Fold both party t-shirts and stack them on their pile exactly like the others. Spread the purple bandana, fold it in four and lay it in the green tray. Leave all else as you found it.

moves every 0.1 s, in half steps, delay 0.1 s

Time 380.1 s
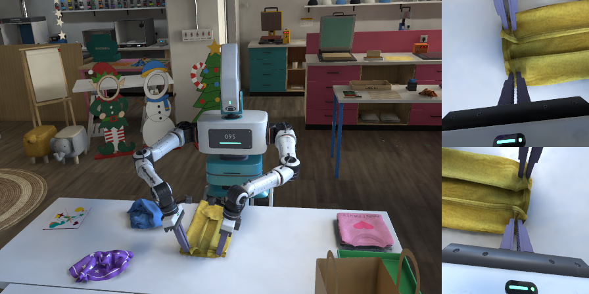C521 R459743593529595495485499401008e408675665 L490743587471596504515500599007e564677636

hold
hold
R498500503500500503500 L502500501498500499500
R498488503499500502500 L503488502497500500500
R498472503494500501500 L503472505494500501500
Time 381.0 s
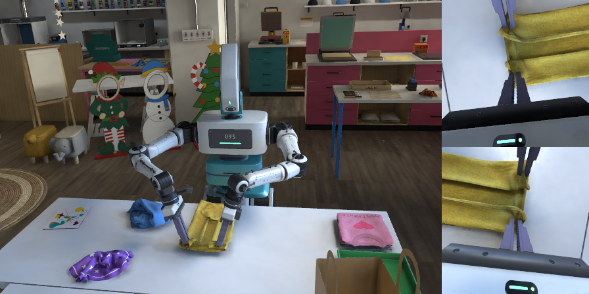C521 R458733595527595488485492402008e404671668 L491733590470595496515509598007e572673635

R504448524489500501500 L502446524488500503500
R505450529489500501500e469474527 L503450528488500503500e536470503
R504454531486500502500 L505454529489500501500e532472505
R504456534489500501500 L504456534489500501500e529480505
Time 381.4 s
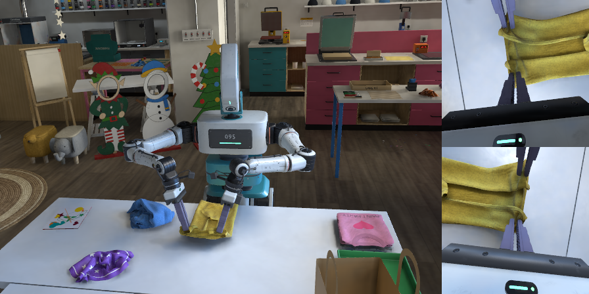C521 R459722601525594478485481403008e397666673 L492721595469594486515519597007e580667636

R506456535490500500500 L504458536489500501500e526482505
R506458538489498501500 L506458538489500501500e523478506
R508462542489498501500 L505460542492502501500e525480507
R508466545490500503500 L505466545492502501500e522478507
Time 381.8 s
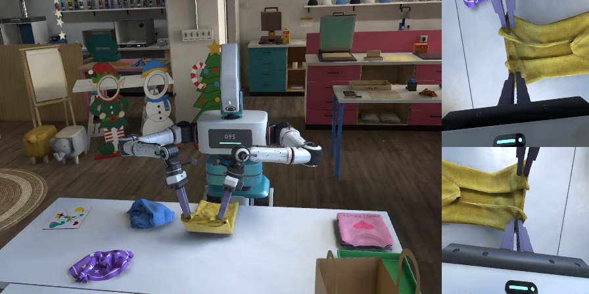C521 R461712609524592469486472405007e391662680 L493712604467592478514528595006e586663637

R507468546490500503500 L507470546489500501500e522484507
R507472549492500501500 L507474549489500501500e518486506
R506476551490500500500 L507476549490500500500
R508482552490500503500 L506480551492500501500
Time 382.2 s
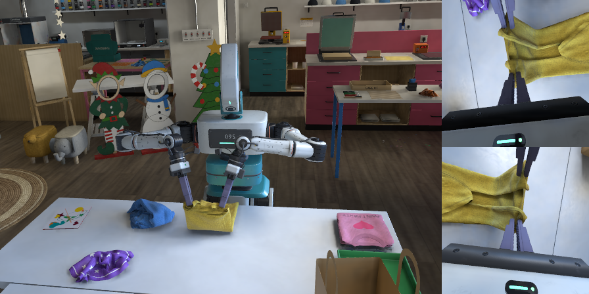C521 R463705619523590462486464408007e386659685 L495705614466589470514536592006e591659638

R508484552492500501500 L508482552492500501500
R507486549492500501500 L507486549492500501500
R507490543493498502500 L505490545492500501500
R504494534494498501500 L506496535
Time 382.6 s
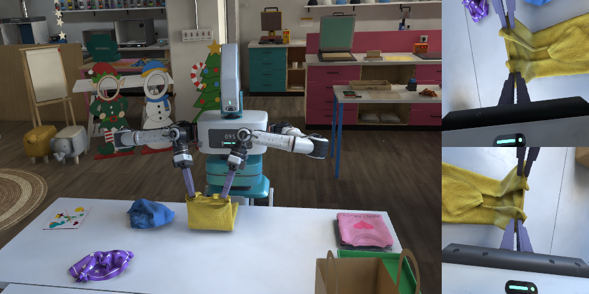C521 R464702631522587455486457411007e383658691 L496702625465586463513543589006e593656639

R504496524 L504498524497502500500
R503498512 L500500513
R500500503500500500500
hold
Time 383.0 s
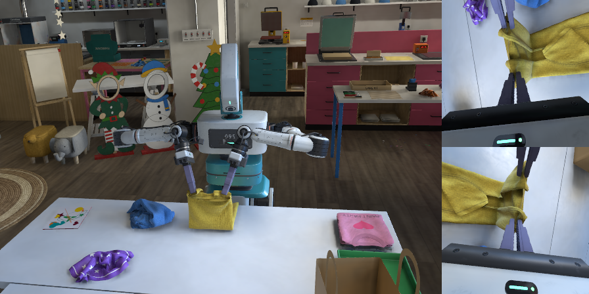C521 R465701635522586453487455412007e381657693 L497701630465585462514545588006e593655640

R500502500 L500500500
hold
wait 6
B499500500
R500498497 L500500497
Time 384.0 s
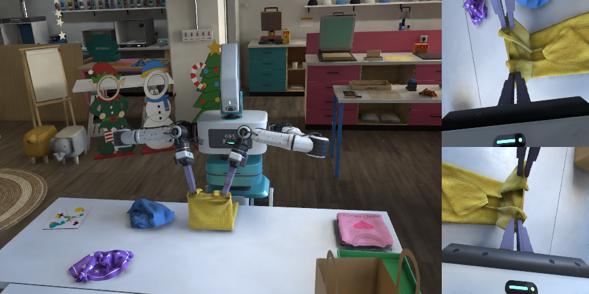C521 R465701635522586454487455411007e381657693 L497701630465585462514545588006e593655640

R499498494 L498500496 B498500500
R498500493 L498500493 B497500500
R498500493 L499500492 B496500500
R499500492 L499500492 B495500500
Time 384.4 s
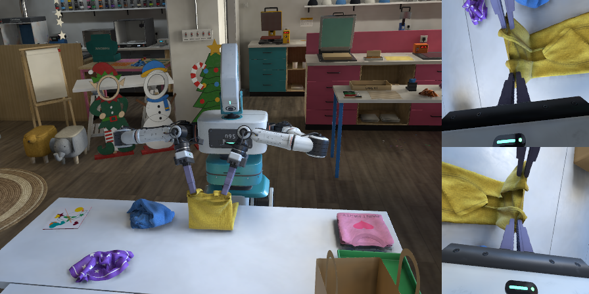C521 R465701635522586454487456411007e382657694 L497701630465586462514545588006e593655640

R500500490 L499500489 B494500500
R500500487 L497500488 B494500500
R497500485 L498500486 B493500500
R497500485 L498500483 B492500500
